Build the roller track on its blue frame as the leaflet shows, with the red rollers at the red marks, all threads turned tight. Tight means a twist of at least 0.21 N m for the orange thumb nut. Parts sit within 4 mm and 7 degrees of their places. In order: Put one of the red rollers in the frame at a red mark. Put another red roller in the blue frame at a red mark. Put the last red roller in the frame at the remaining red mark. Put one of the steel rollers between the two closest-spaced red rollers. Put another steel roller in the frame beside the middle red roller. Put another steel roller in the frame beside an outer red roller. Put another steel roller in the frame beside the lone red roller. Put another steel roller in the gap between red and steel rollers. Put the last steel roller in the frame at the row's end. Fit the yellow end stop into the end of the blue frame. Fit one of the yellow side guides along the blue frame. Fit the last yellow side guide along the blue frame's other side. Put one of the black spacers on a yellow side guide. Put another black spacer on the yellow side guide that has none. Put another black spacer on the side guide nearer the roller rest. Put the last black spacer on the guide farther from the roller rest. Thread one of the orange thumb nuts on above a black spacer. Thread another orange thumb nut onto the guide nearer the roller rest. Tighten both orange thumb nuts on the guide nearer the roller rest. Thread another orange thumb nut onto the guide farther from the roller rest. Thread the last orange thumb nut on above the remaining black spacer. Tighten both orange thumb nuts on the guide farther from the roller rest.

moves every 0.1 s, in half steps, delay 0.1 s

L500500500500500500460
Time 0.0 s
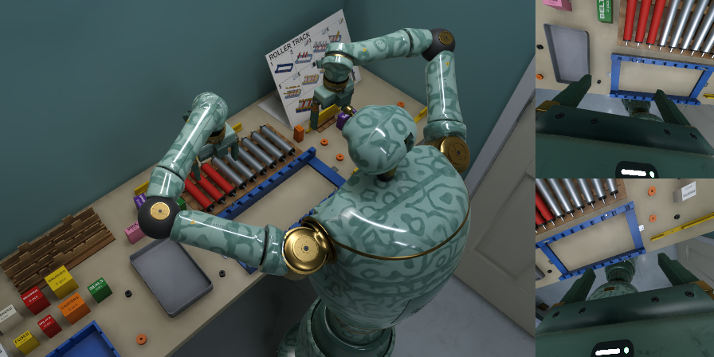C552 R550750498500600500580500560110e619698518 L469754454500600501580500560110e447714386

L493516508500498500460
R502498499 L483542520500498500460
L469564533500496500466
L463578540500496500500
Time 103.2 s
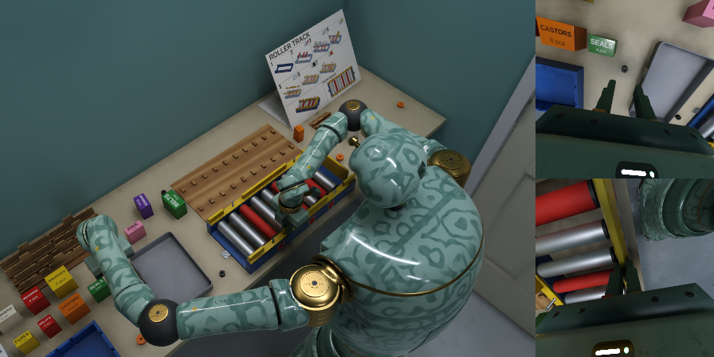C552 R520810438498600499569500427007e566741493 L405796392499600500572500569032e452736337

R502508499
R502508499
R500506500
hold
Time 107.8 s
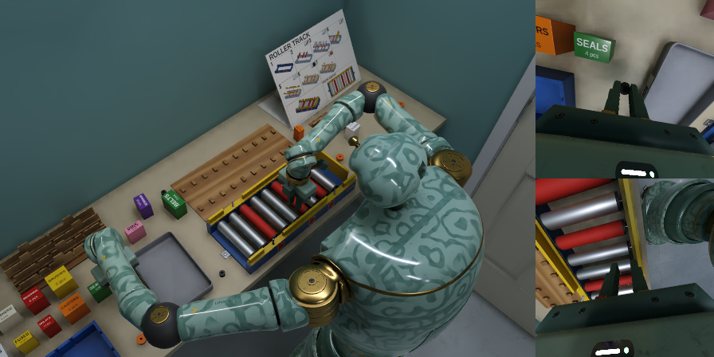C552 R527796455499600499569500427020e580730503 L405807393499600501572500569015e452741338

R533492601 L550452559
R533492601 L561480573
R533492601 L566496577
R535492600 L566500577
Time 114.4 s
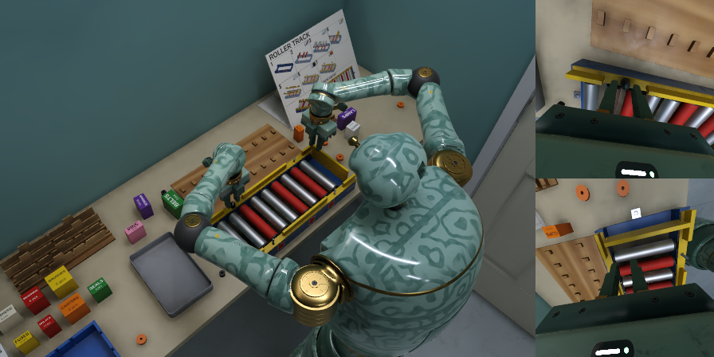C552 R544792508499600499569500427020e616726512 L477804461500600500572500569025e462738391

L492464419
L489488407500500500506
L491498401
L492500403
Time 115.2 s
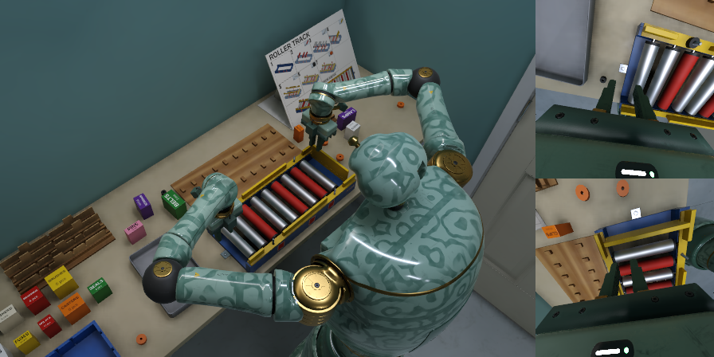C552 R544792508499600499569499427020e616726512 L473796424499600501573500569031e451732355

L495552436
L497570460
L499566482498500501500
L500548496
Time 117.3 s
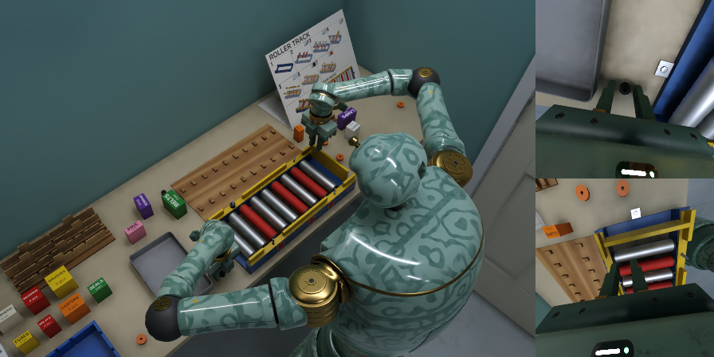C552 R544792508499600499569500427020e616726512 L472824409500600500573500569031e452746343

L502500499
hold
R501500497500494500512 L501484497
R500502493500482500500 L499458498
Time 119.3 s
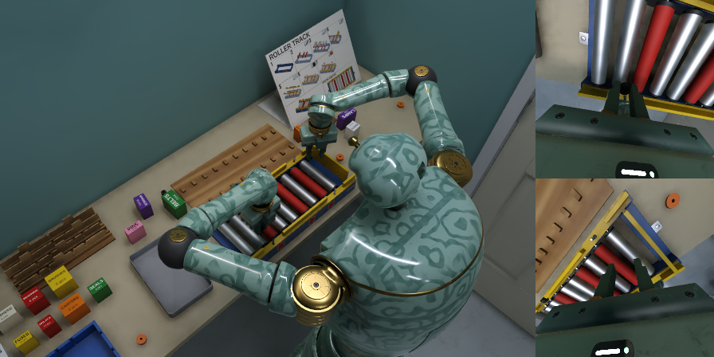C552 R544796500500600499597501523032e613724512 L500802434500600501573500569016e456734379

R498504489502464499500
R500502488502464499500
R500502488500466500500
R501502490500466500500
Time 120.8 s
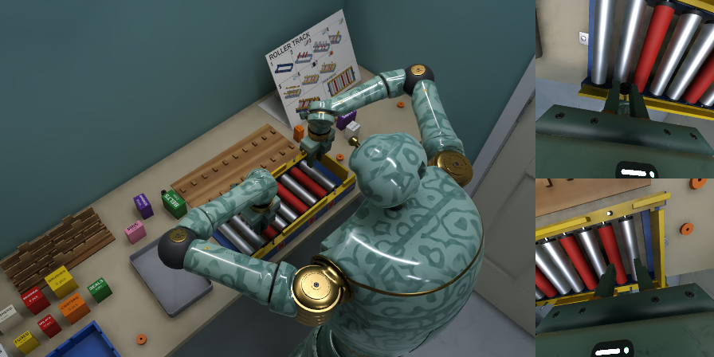C552 R543797496500600500573500568032e611722512 L500802434500600501573500569016e456734378

L547500470
L547504470
L534510478
L517508490
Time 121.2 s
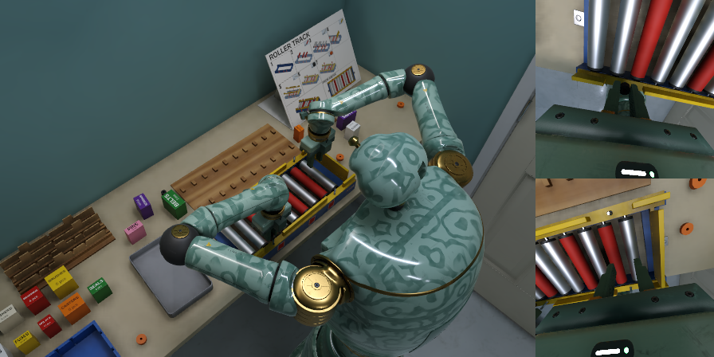C552 R543797496500600500573500568032e611722512 L509803429499600501573500569016e457733381

L505502497
hold
hold
L499500498
L499504498
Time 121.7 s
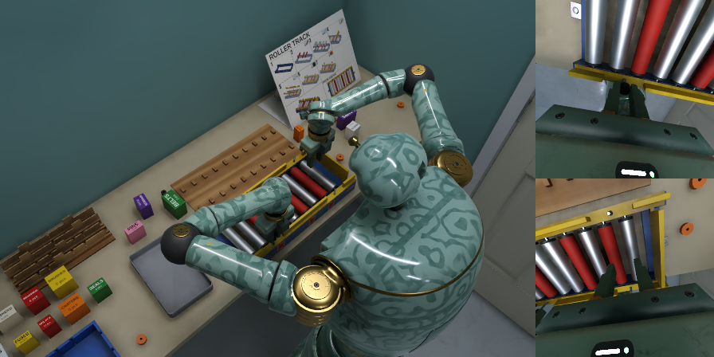C552 R543797496500600500573500568032e611722512 L510803428500600501573500569016e457733381

L500508500
L500510500
L502510499
L502510499
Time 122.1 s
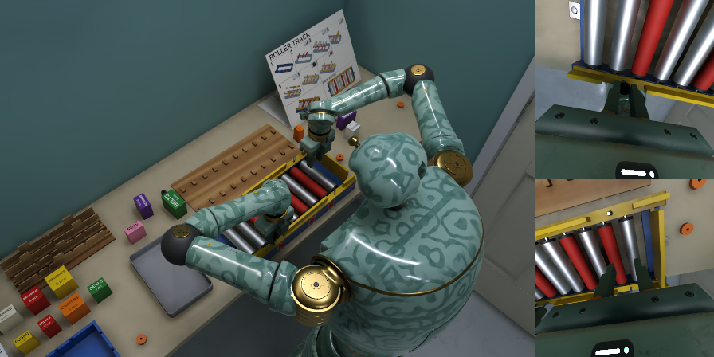C552 R543797496500600500573500568032e611722512 L510805428500600501573500569016e457735381

L502508499
L501508497
L499508498
L500508500
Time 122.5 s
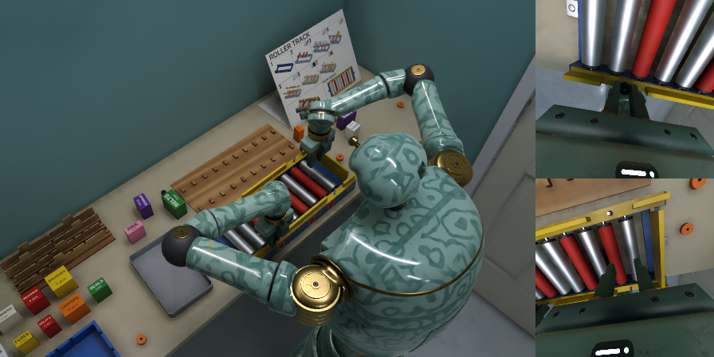C552 R543797496500600500573500568032e611722512 L510807428500600501573500569016e457736381

L502510499
L502510499
L500508500
L500508500
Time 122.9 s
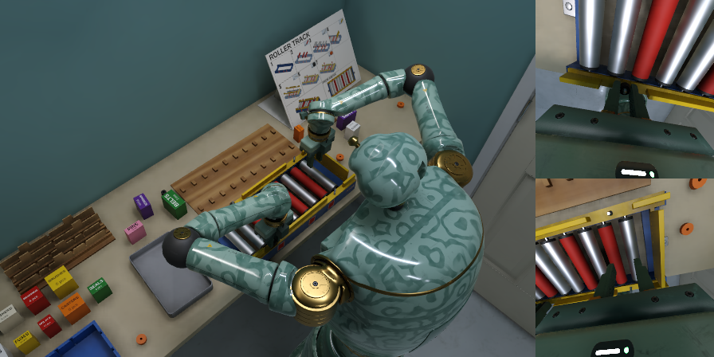C552 R543797496500600500573500568032e611722512 L510809428500600501573500569016e457738381

L500506500
hold
hold
L502500499500500500510
L502500499500500500509
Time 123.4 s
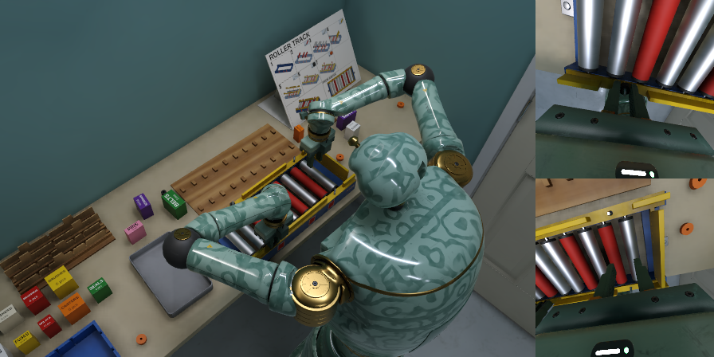C552 R543797496500600500573500568032e611722512 L510810428500600501573500569016e457739381

hold
hold
L499494498
L497470499
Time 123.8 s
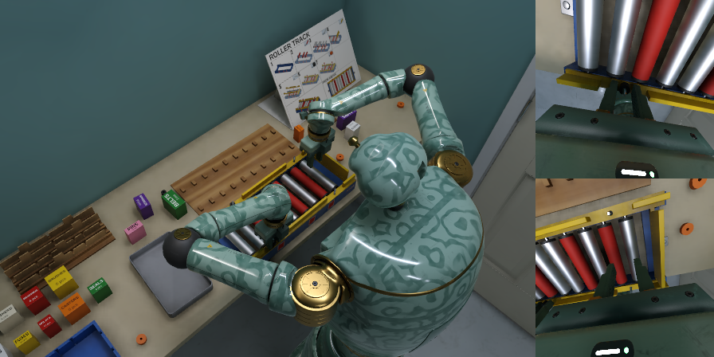C552 R543797496500600500573500568032e611722512 L510810428500600501573500569025e457738381

L491444496
L467434487
L440442477e479468433
L419466469e477490414
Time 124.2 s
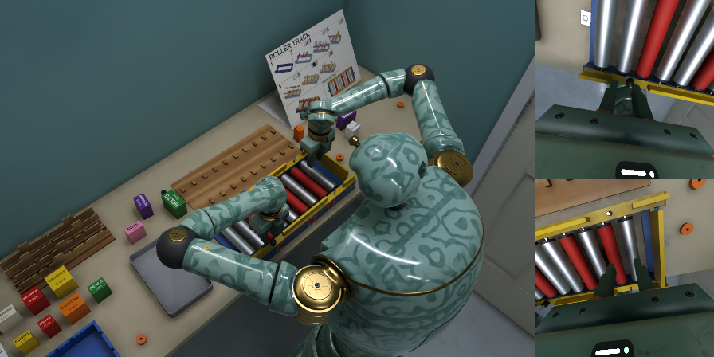C552 R543797496500600500573500568032e611722512 L504799427500600501573500569025e455731377

L407490464500500500506
L403498464
L403500464
L402500463
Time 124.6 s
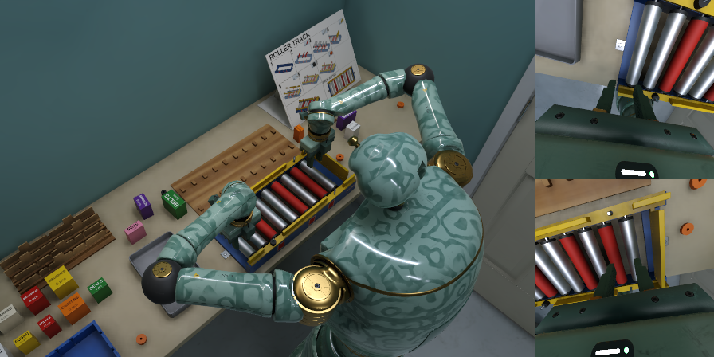C552 R543797496500600500573500568032e611722512 L484796419500600501573499569031e451731357

L402500463498500501500
L403500464
L403500464
L403500464
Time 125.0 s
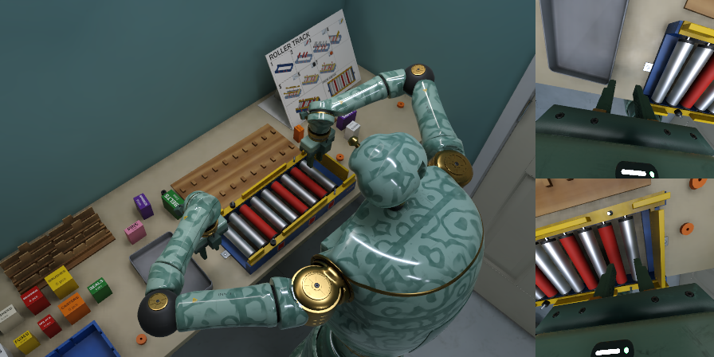C552 R543797496500600500573500568032e611722512 L459796410500600501573499569031e452733338

L403500464
L403498464
L403498464
L403500464
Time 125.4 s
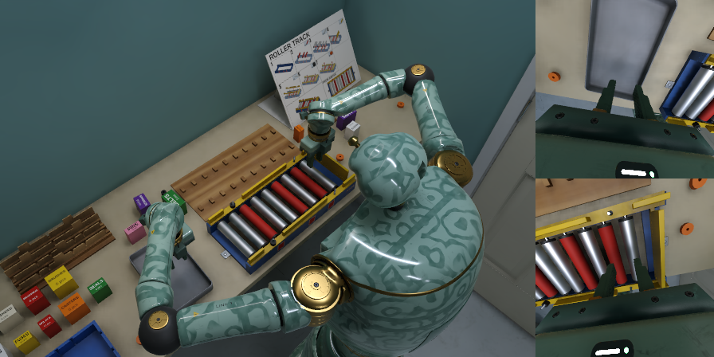C552 R543797496500600500573500568032e611722512 L440796403500600501573499569031e453734332

L403500464500500500500
L404498466
L401498465
L401498465
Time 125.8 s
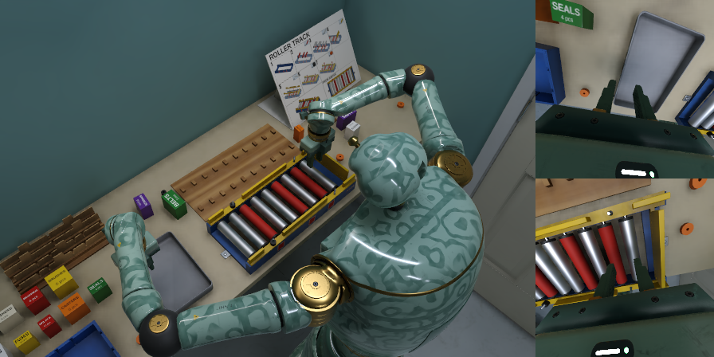C552 R543797496500600500573500568032e611722512 L415796394501600501573499569031e453735332

L406500467
L418500471
L434498478
L463498489
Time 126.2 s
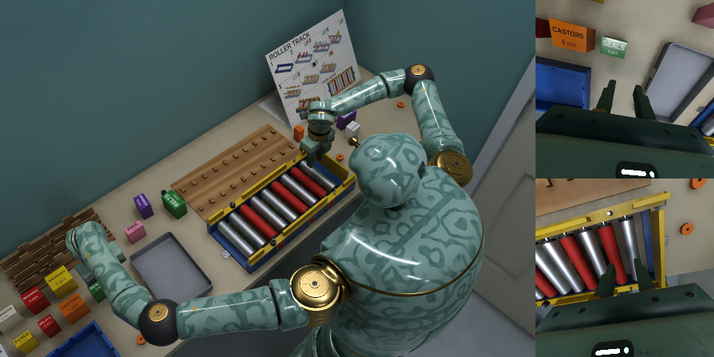C552 R543797496500600500573500568032e611722512 L399796387501600501573498569031e452736337

hold
hold
hold
hold
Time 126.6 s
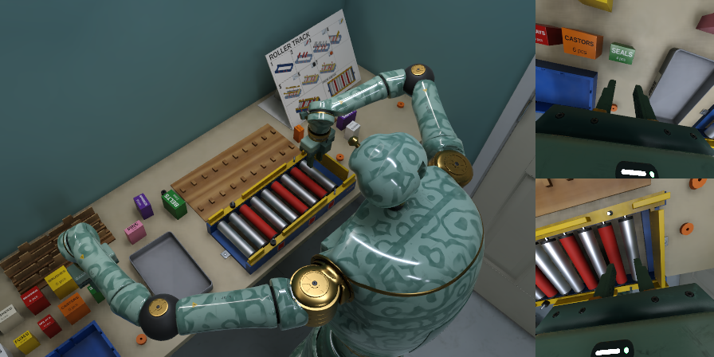C552 R543797496500600500573500568032e611722512 L396796387500600501573499569031e452737340

hold
hold
L501498502
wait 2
L500500500
hold
B501499498
B504495491
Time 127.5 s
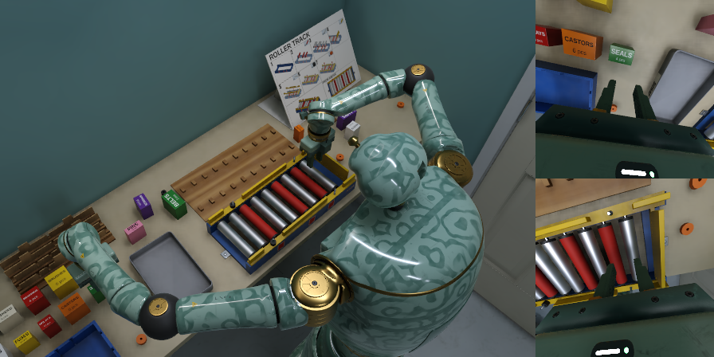C552 R543797496500600500573500568032e611722512 L396796387500600501573499569031e452737341

B509489480
B514483470
B517479463
B519476457
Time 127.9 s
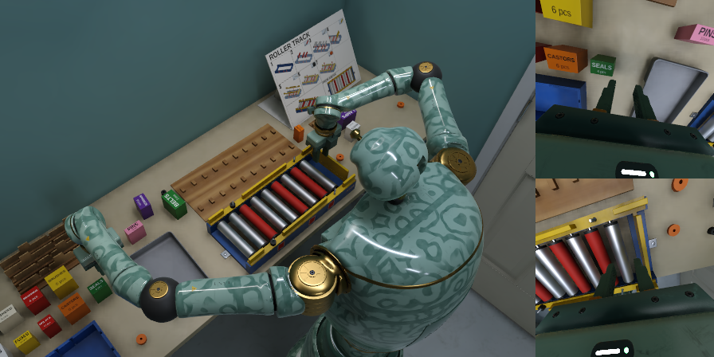C552 R552797505500600500578500563032e623722518 L398796408500600501577499563031e450737361

B521474453
B522473452
B521473454
B520475456
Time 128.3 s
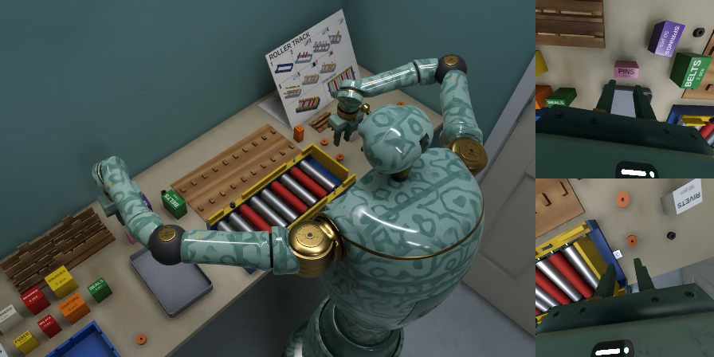C552 R570797521500600500585500553032e640722524 L405796443501600501585499553031e450737387

B517479461
B514483469
B510488478
B505493488
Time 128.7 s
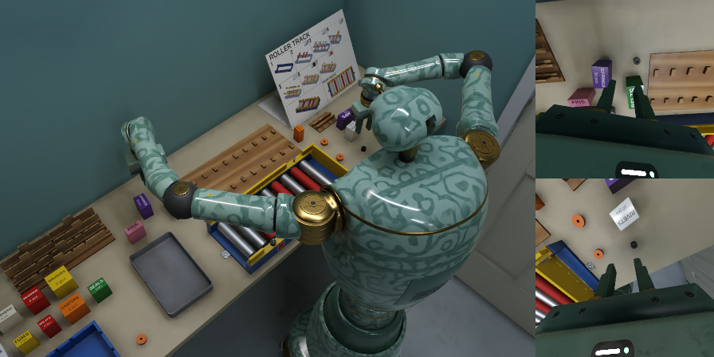C552 R589798534500600500591500542032e658722528 L415796477500600500590500543031e454737415

hold
hold
hold
hold
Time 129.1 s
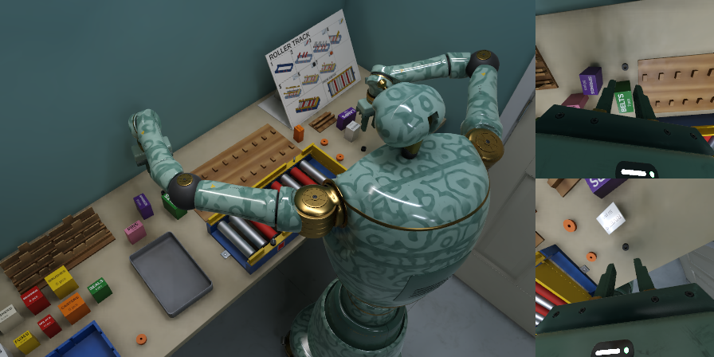C552 R593797536500600500591500541032e662722529 L418796482500600501591499541031e455737420

hold
hold
hold
hold
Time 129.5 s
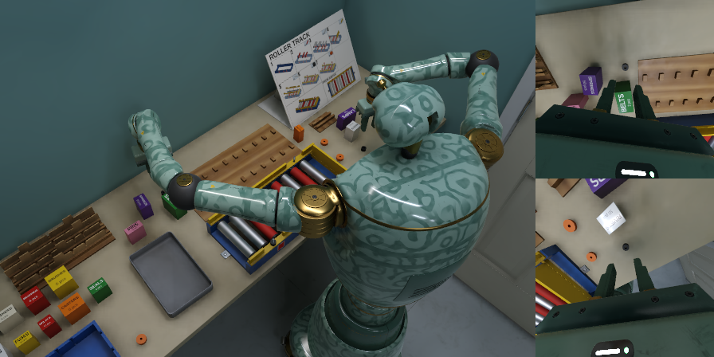C552 R593797536500600500591500541032e662722529 L418796482501600501591499541031e455737420

hold
L502520501
L502542501
L502556501
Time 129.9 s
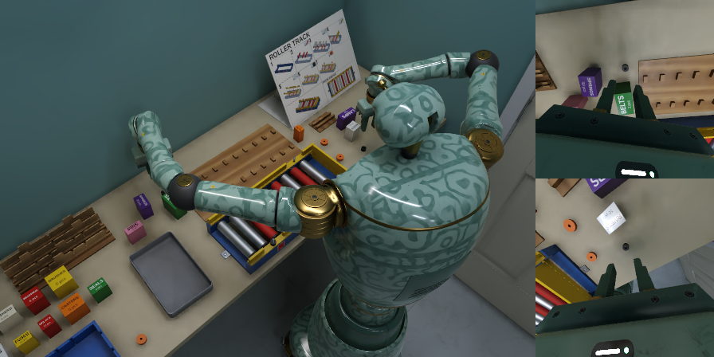C552 R593797536500600500591500541032e662722529 L418799482501600501591499541031e455737420

L502558504
L502552504
L502538501
L500518500
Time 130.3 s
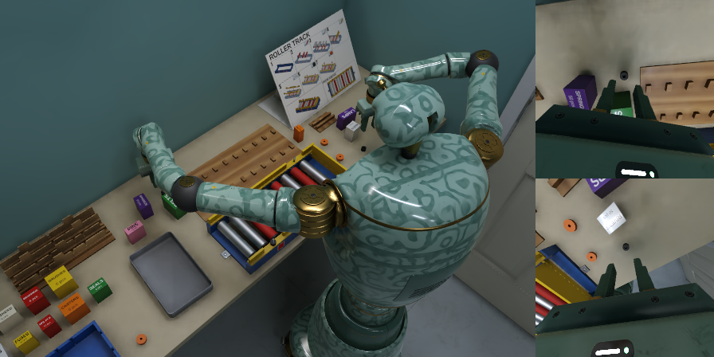C552 R593797536500600500591500541032e662722529 L418812483501600500591499541031e456743423

L500504500500502500500
hold
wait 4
L500498497
hold
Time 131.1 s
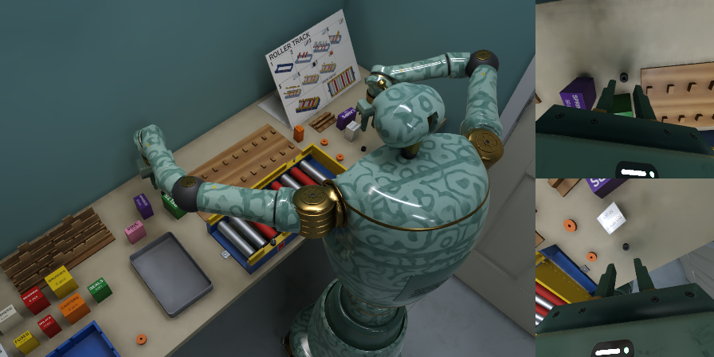C552 R593797536500600500591500541032e662722529 L418813483501600500592499540031e456744423

hold
L501500498
hold
L501502498
L500514500
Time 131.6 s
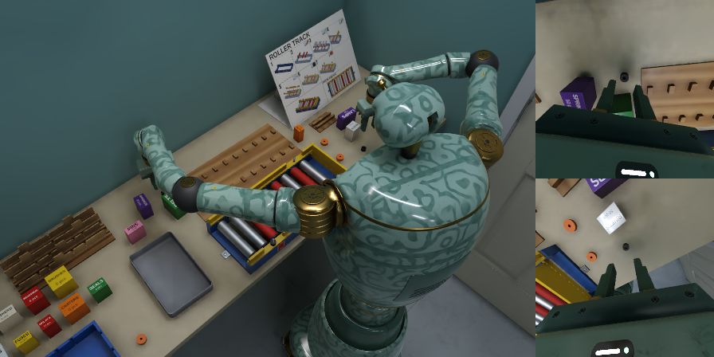C552 R593797536500600500591500541032e662722529 L418813483501600500592499540031e456744423

L500530500
L500536500502500501500
L500534500
L500530500
